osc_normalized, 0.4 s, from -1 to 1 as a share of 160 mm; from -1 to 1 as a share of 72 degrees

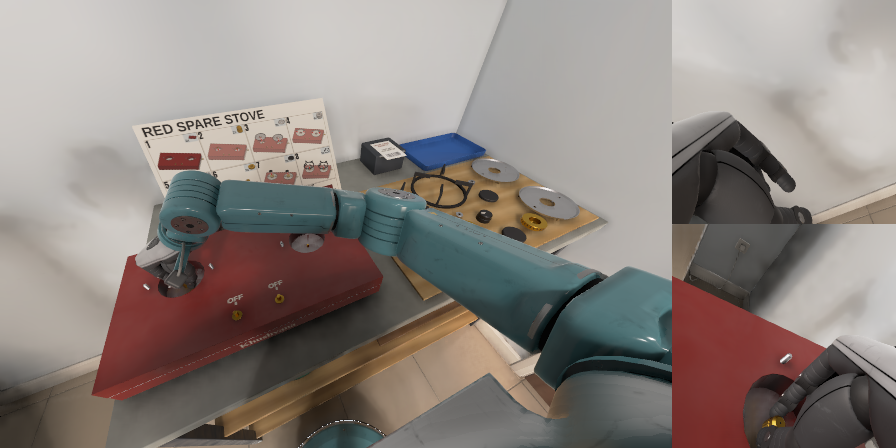R 500 155 884, 0 1 -100, 49 87 1, 3, tips 16 33 124, 16 58 126, 7 44 67. L 543 514 1007, 0 0 -100, -95 -30 0, 9, tips 15 -30 124, 15 -63 126, 6 -44 74. Base. Head -23 46. Camera 180 -31 1273, 64 -27 -72, -39 -92 0

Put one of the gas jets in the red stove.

[0.004, 0.000, -0.020, 0.004, 0.005, -0.290, 1.00, -0.003, 0.033, -0.009, 0.005, -0.026, -0.008, 0.000, 0.002, -0.001, 0.000, 0.000, 0.000, 0.000, 0.000, 0.000, 0.81, 0.000, 0.000, 0.000, 0.000, 0.000, 0.000, 0.000, 0.000, 0.000, 0.000, 0.000, 0.000, 0.000, 0.000]
